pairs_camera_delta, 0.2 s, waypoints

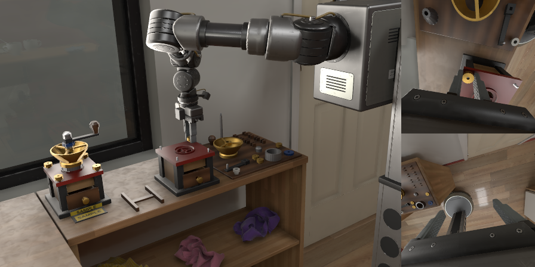R 546 -351 1756, 5 94 35, 85 -22 47, 110. L -34 15 1549, 5 94 35, 52 27 -81, 24. Base. Camera 674, -5 -94 -35

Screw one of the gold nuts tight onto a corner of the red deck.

R: position x=+0 y=+0 z=+0 | L: position x=+0 y=+0 z=-1 rotation rx=+1.5 ry=+27.1 rz=+10.1 grip=+10 | base forward=+0 left=+0 turn_left=+0.0
